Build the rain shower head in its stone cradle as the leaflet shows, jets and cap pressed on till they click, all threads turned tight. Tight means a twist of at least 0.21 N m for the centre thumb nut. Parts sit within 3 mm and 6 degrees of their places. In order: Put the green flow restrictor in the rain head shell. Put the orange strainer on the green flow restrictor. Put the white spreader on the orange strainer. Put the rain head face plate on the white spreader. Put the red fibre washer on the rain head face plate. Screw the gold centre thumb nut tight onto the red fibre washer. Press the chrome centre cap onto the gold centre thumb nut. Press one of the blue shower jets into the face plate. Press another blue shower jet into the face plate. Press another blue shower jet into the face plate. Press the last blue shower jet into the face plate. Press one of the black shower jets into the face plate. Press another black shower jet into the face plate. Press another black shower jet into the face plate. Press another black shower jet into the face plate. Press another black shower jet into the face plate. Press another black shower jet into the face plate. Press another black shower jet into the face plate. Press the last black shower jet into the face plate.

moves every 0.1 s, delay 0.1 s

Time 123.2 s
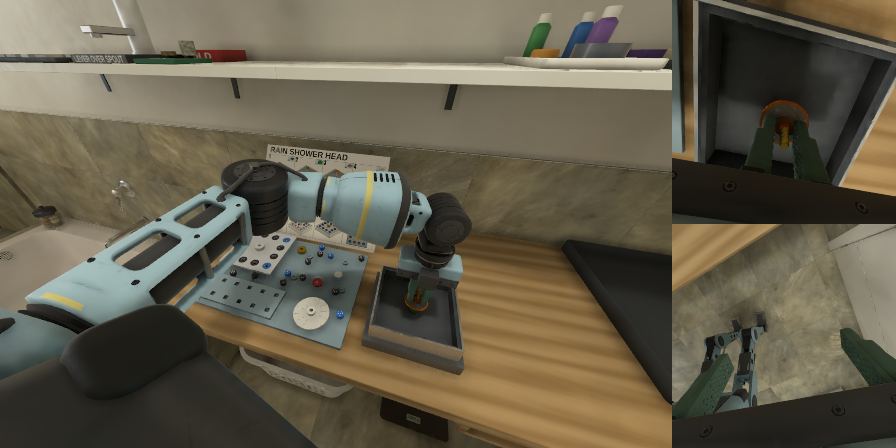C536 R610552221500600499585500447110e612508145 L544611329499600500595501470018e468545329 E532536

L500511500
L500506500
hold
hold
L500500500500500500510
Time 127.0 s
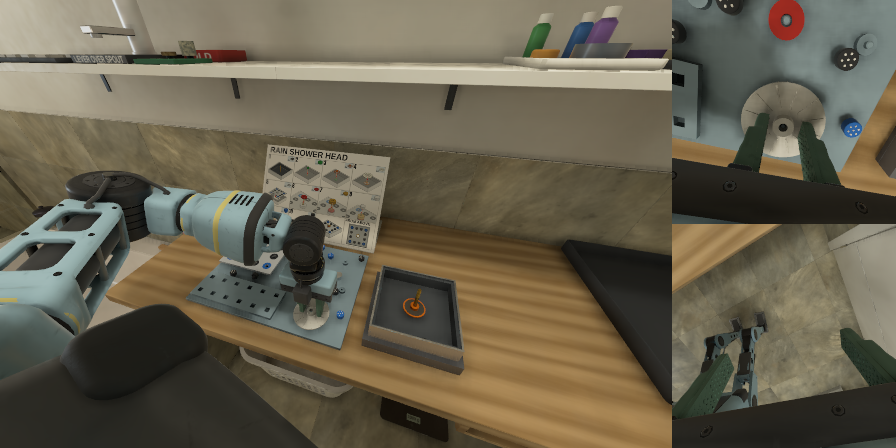C536 R610552221500600499585500447110e612508145 L484623330499600500596501471031e411548328 E532536

L500500500
L500500500500500500485
L500500500
hold
hold
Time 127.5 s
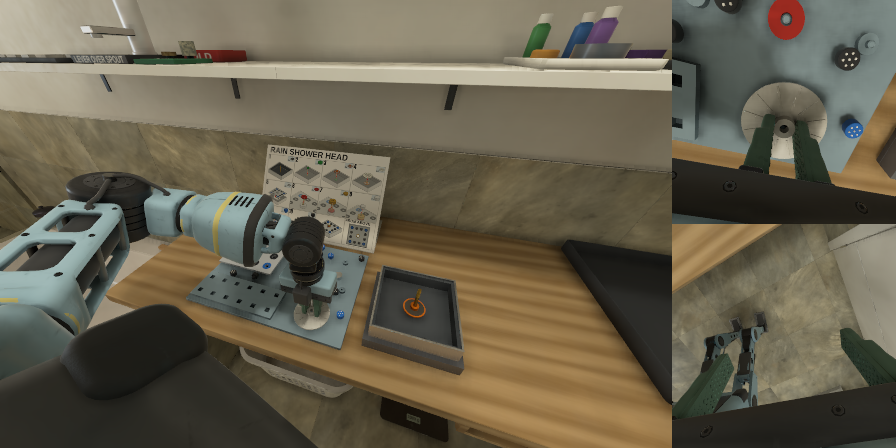C536 R610552221500600499585500447110e612508145 L484623330499600500596501471020e410548328 E532536

hold
L500500500500500500496
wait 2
L500492500
L501483500
L508476500
L517473499
L531474500e530486510
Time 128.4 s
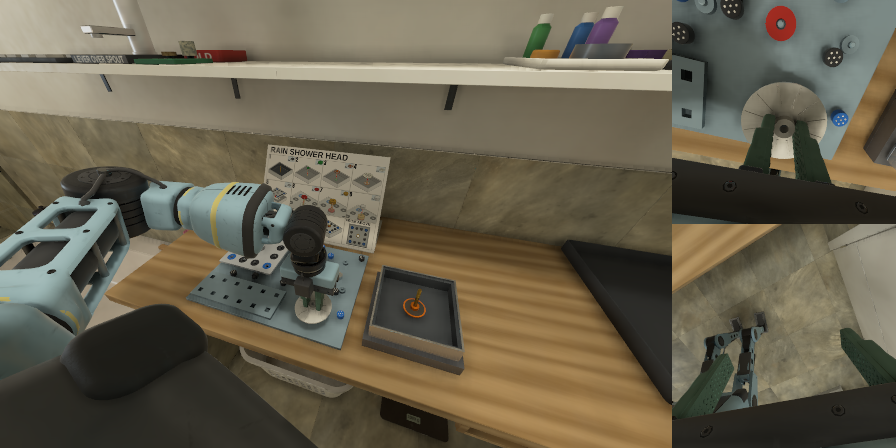C536 R610552221500600499585500447110e612509146 L487615330499600500596501471020e411546329 E532536

L542478499e541485512
L549481499
L551482499
L550485499
L550486499
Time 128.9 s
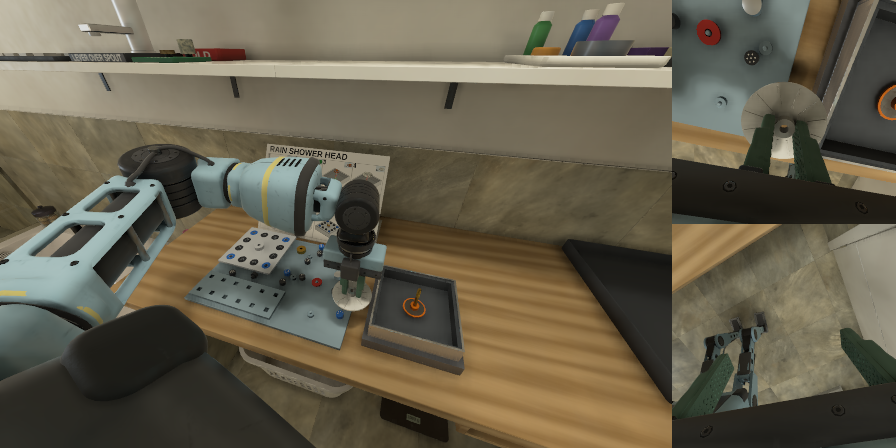C536 R610551221500600499585500447110e611508145 L510603329499600500596501471020e432539333 E532536

L551485499
L550486499e548492494
L546488499500501499500e544492492
L541492500
L530502500
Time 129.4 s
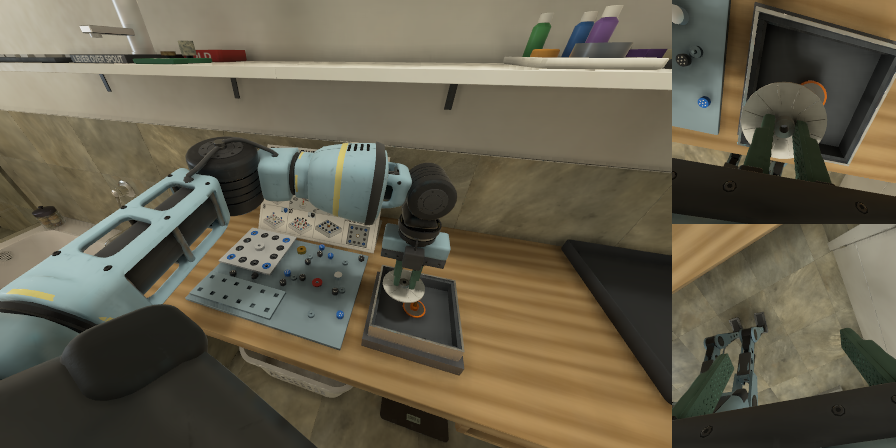C536 R610552221500600499585500447110e611508145 L537596329499600499595501470020e458536332 E532536

L519506500
L509506500
hold
L500500500
hold
hold
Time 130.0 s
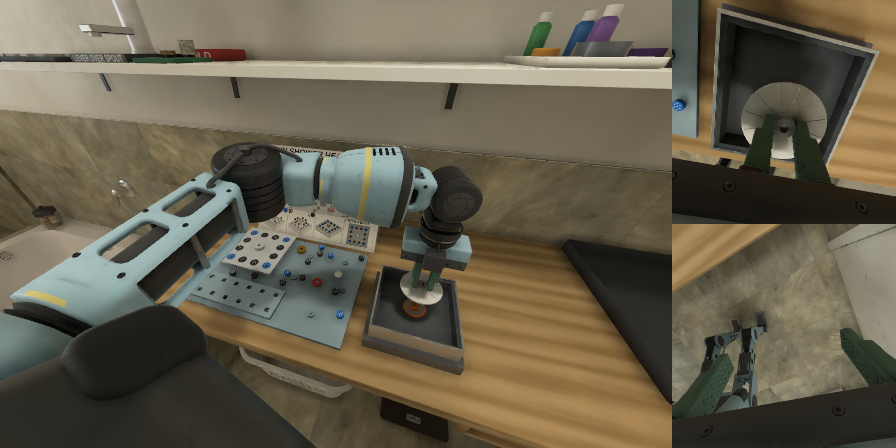C536 R610551221500600499585500447110e611508145 L544598329500600500595500470020e467537329 E532536

hold
L499502500
L499504500
L500506500
L500508500
L500512500
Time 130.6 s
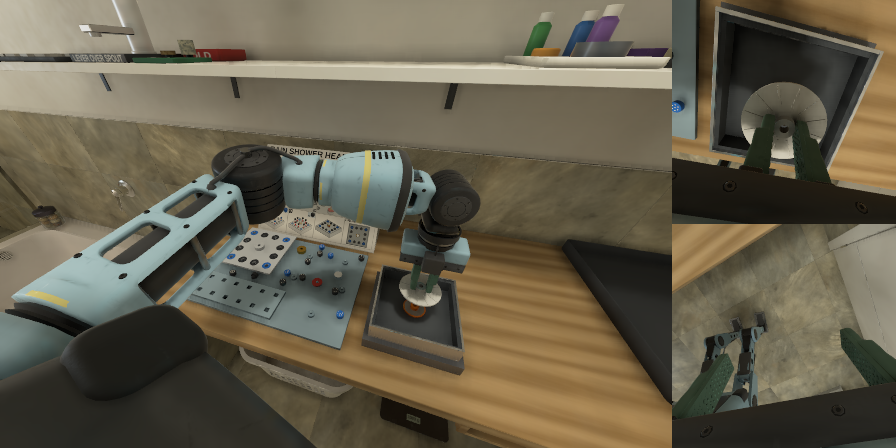C536 R610551221500600499585500447110e611508145 L544600329500600500595500470020e467538329 E532536

L500516500
L500522500
L500525500
L500522500e501509500
L500515500e502504499
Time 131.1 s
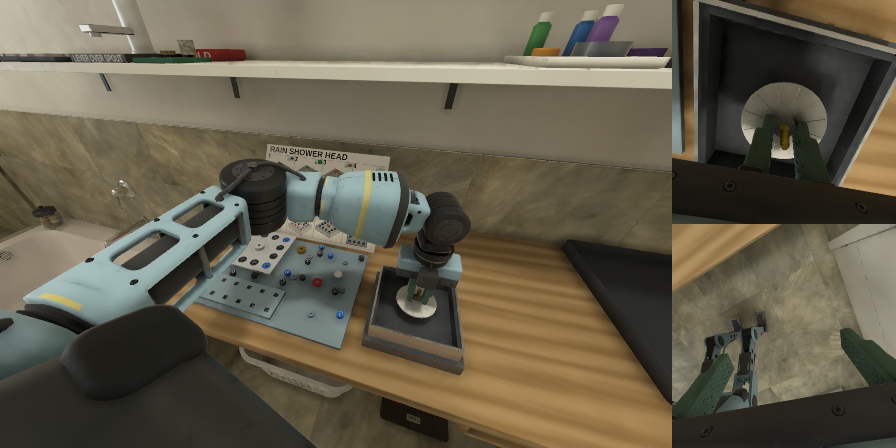C536 R610551221500600499585500447110e611508145 L544610329500600500595500470020e468544329 E532536

L500508500
hold
hold
hold
L500500500500500501510
L500500500500500501509
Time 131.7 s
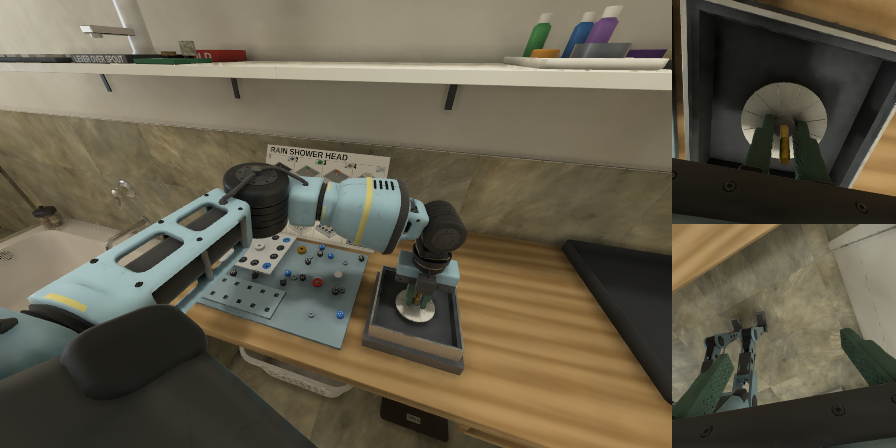C536 R610552221500600499585500447110e612508145 L544614329500600500595500470020e468545329 E532536

L500500500500500500500
hold
hold
hold
L500487500
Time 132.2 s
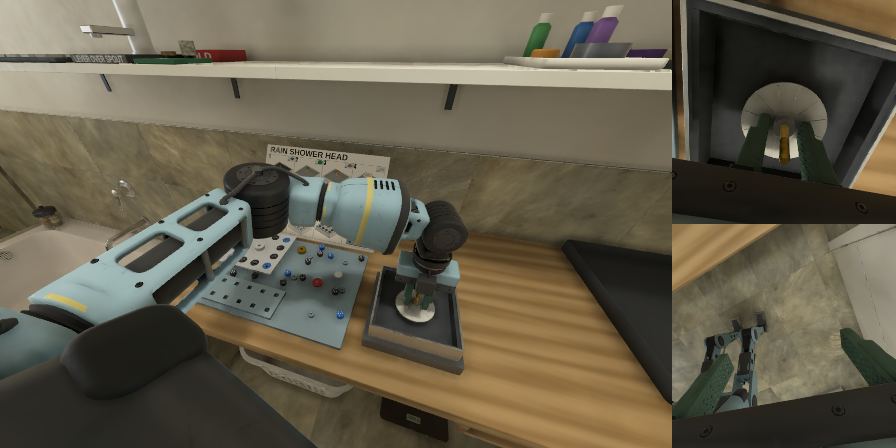C536 R610552221500600499585500447110e612508145 L544614329499600500595501470029e468545329 E532536

L500473500
L500465500
L497466501500500500511
L487474507
L474485514e474490507
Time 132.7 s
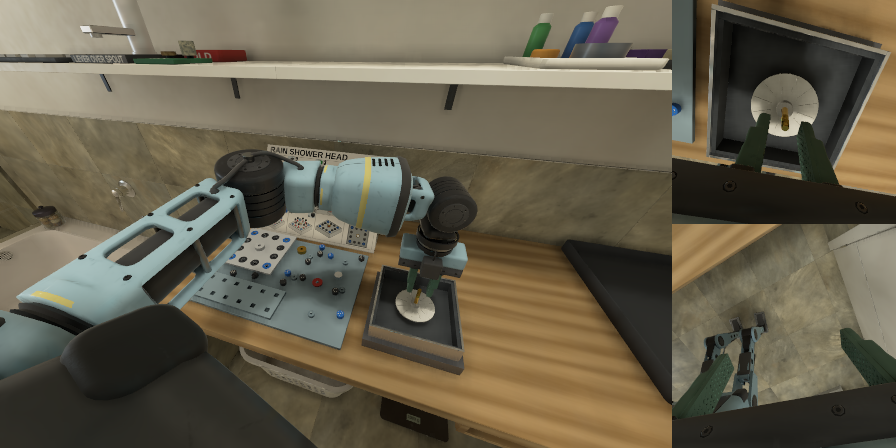C536 R610552221500600499585500447110e611508145 L543600329499600500595501470031e467539330 E532536

L462496521e463495509
L455503524e457500508
L452507526e454503506
L451508526e453503503
L451509525
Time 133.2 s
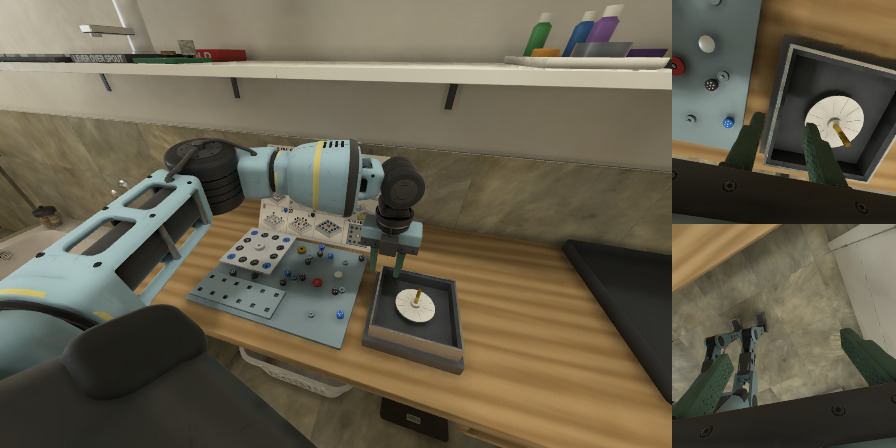C536 R610551221500600500585500447110e611508145 L523598340500600500595500470040e447537333 E532536

L452507526
L452509526
L453507526
L452508525e462503492
L452508525e465503491
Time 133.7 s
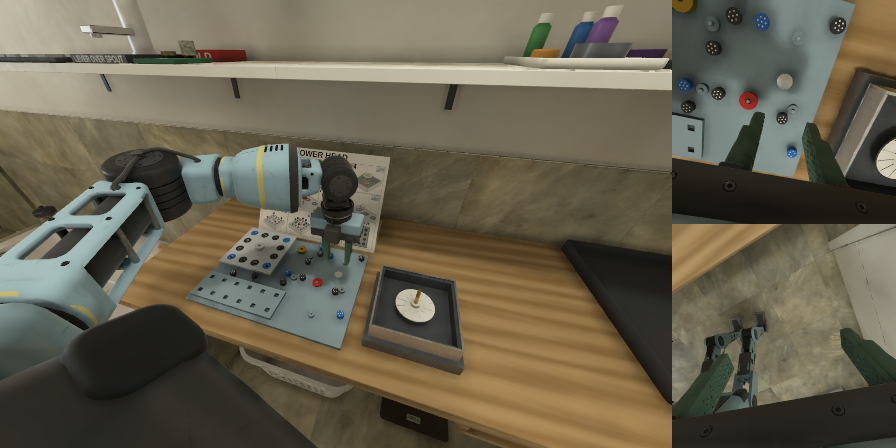C536 R610552221500600499585500447110e612509145 L497602354500600500595500470040e424541332 E532536

L452507526e468504490
L452507526e470504489
L452508526e473504489
L452509525500501501500e477505490
L452507526e478504489
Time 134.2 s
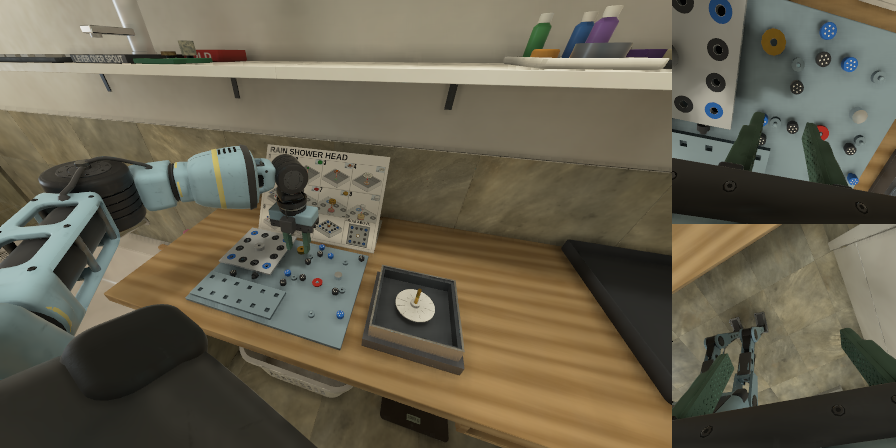C536 R610552221500600499585500447110e612508145 L471607367500600499595500470040e406543327 E532536

L452507526e483502491
L454508525
L458509523
L466510518
L477509512
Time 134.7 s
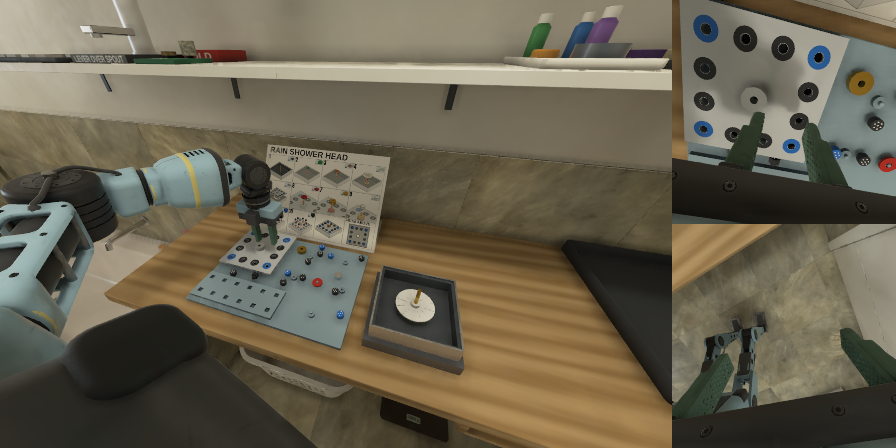C536 R610552221500600499585500447110e612508145 L446611381499600499595500469040e398545322 E532536

L489506506
L497502502
hold
hold
L501507500
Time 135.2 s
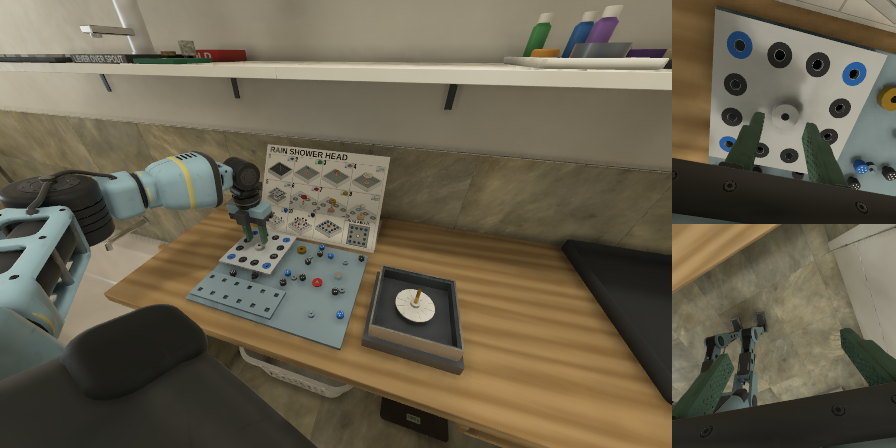C536 R610552221500600499585500447110e611508145 L439614384499600499595501469040e397546322 E532536

L501514500
L501516500
L501514501
L500509500
hold
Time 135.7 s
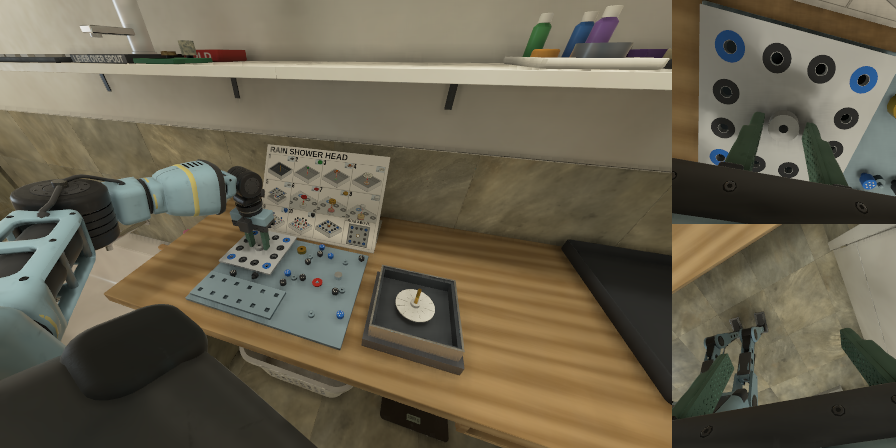C536 R610552221500600499585500447110e611508145 L440620384499600499595501469040e398548322 E532536

hold
L500500500500500500482
hold
hold
hold
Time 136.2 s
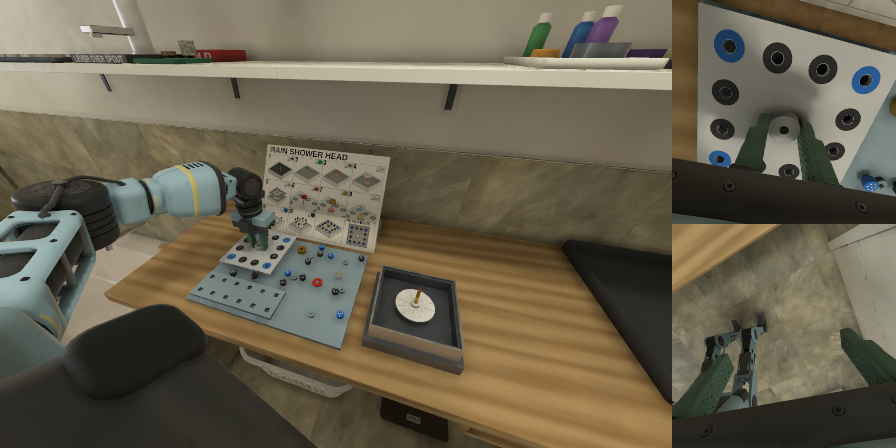C536 R610552221500600499585500447110e611508145 L440620384499600499595501469029e398548322 E532536

hold
L500500500500500500492
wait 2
L500492500
L501483499
L507474497
L515471492
L529475485e504488502
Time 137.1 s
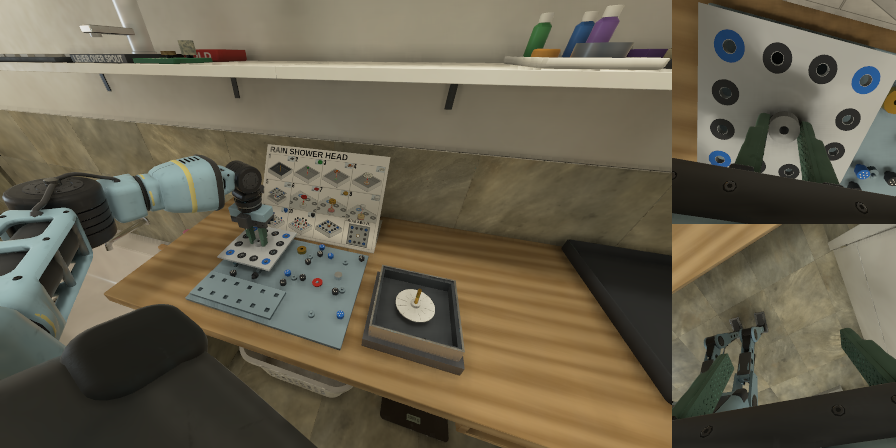C536 R610552221500600499585500447110e612508145 L441614384499600500595501469029e397547322 E532536

L540481479
L545487476500500500500
L545491475
L546493475
L547493475e521496510
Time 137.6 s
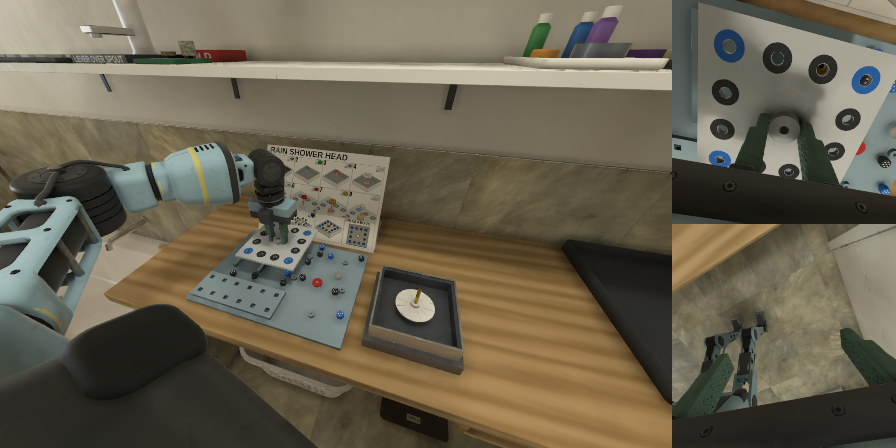C536 R610552221500600499585500447110e611508145 L461605373499600500595501470029e402543324 E532536

L547493475e525493511
L546493475e526493510
L546492476e530494510
L546492475e531495509
L546493475e533495508
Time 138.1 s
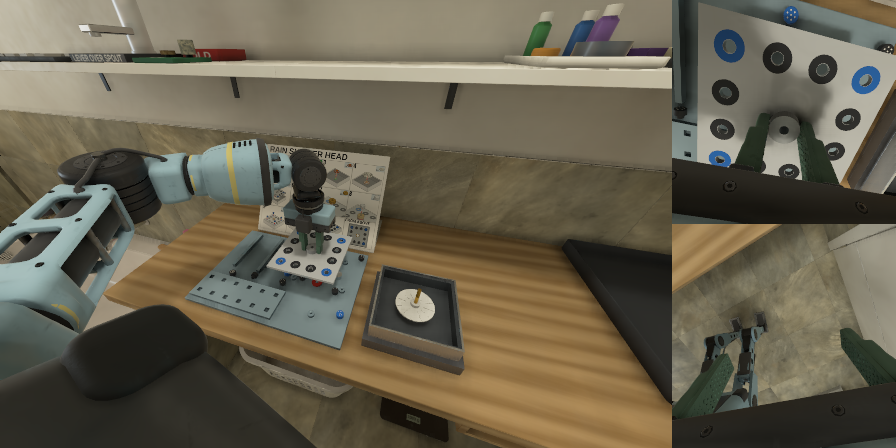C536 R610551221500600499585500447110e611508145 L486601359499600500595501470029e416540330 E532536

L547493475500499500500e537495507
L547492476e538494505
L546493475
L546493475
L546493475
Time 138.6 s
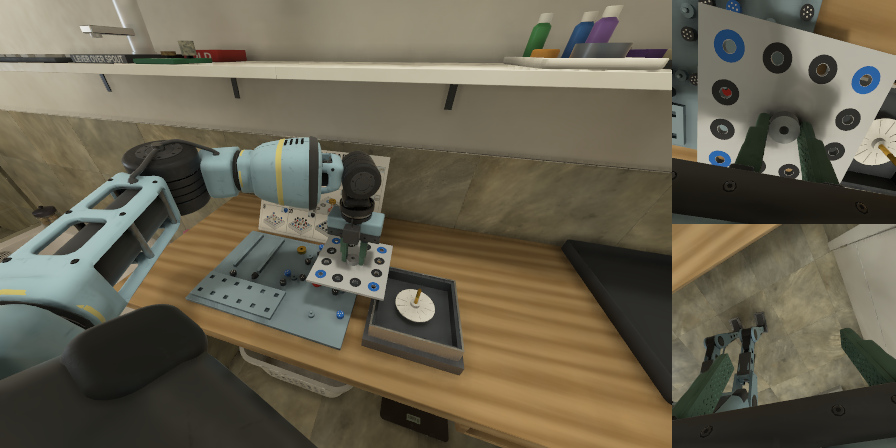C536 R610552221500600499585500447110e611508145 L511598346499600500596501471029e436537333 E532536

L546492475e543495497
L545493476e543494494
L542496478e541497492
L538498480e536499491
L526506486e527502493
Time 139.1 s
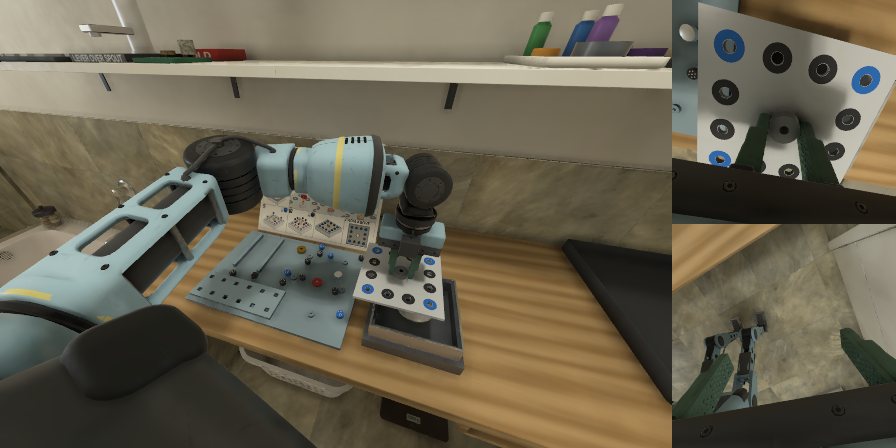C536 R610551221500600499585500447110e611508145 L536594333499600500596501470029e460535331 E532536

L516509492
L507506497
hold
hold
hold
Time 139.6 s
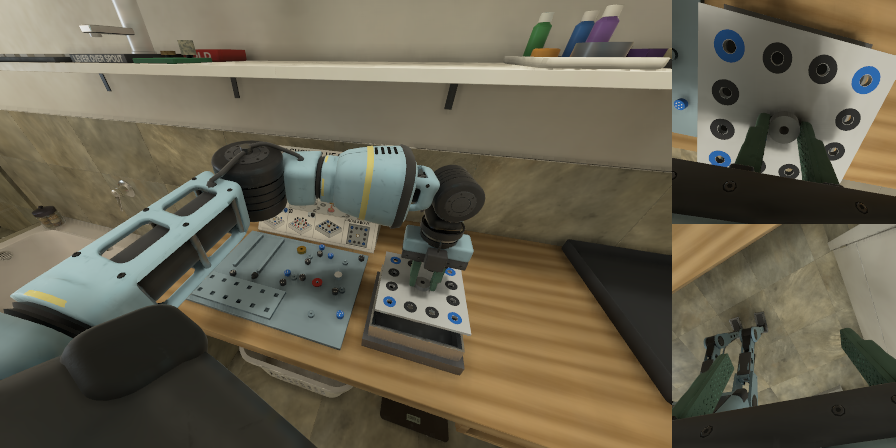C536 R610552221500600499585500447110e611508145 L544597329499600500596501470029e468537329 E532536

hold
L500502500
L499504500
L499505500
L500506500
L500509500
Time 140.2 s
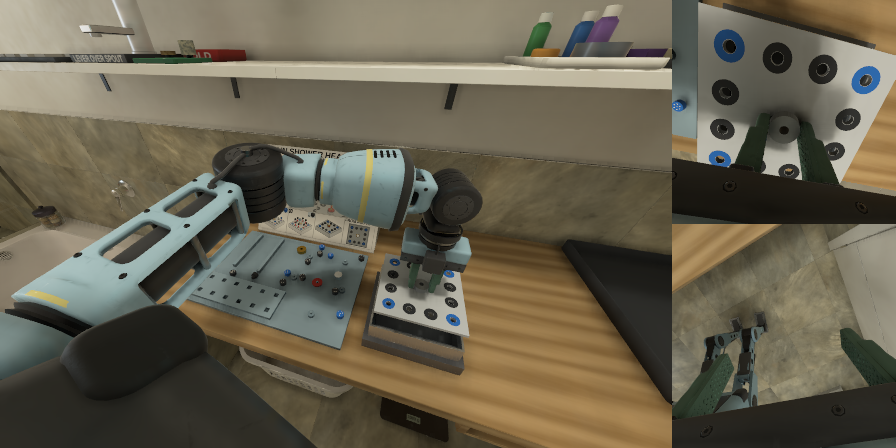C536 R610552221500600499585500447110e611508145 L544599329499600500596501470029e468538329 E532536

L500511500
L500513500
L500515499
L500513499
L500509500
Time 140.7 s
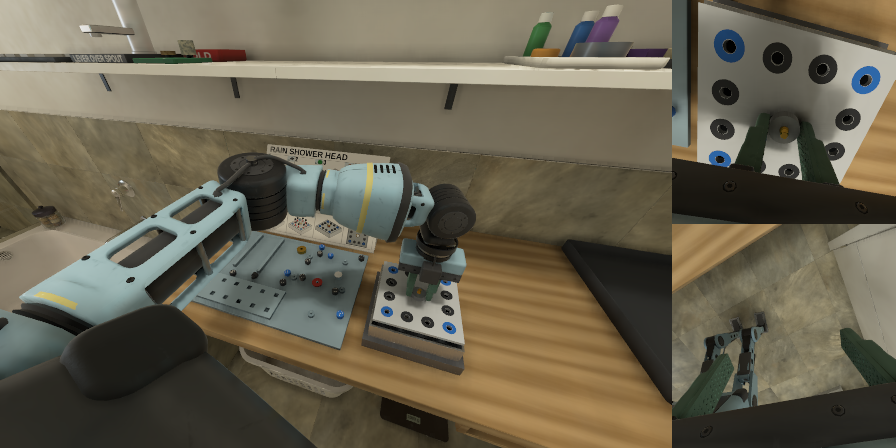C536 R610552221500600499585500447110e611508145 L544606329499600500596501470029e468541329 E532536

hold
L500501500
hold
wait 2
L500499500499500500500
L500500500
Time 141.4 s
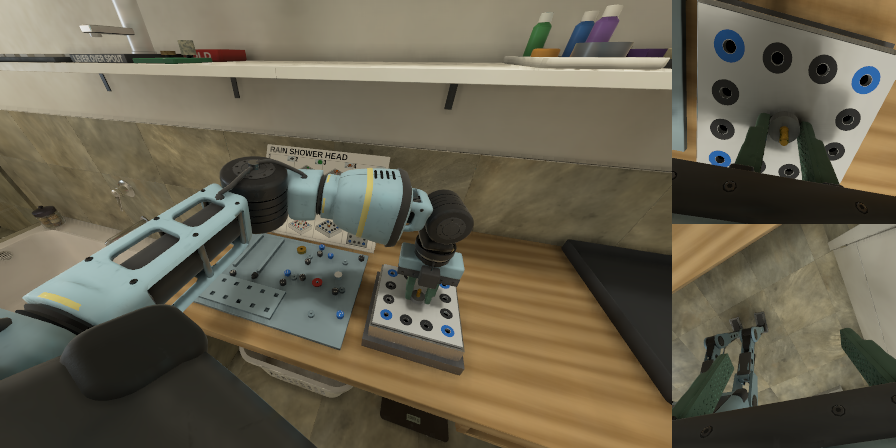C536 R610552221500600499585500447110e611508145 L544608329499600500595501470029e468543329 E532536

L500502500
L500503500
L500504500
L500504500
hold
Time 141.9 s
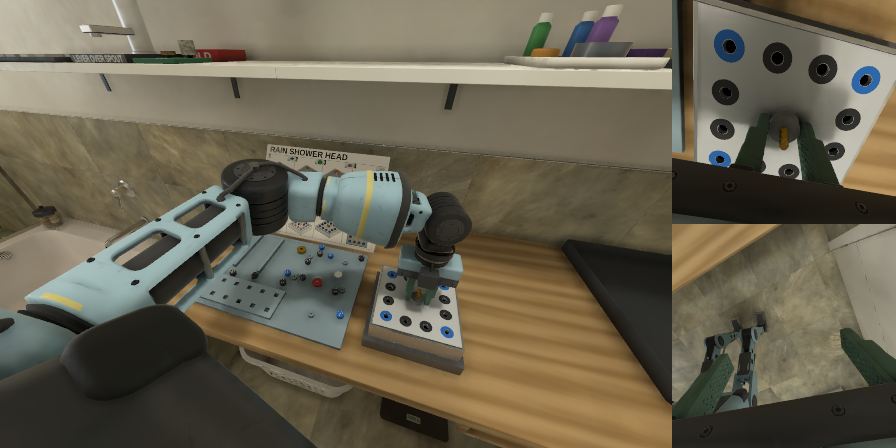C536 R610552221500600499585500447110e611508145 L544610329499600499595501470029e468544329 E532536

hold
L500501500500500500510
L500501500500500500508
hold
hold
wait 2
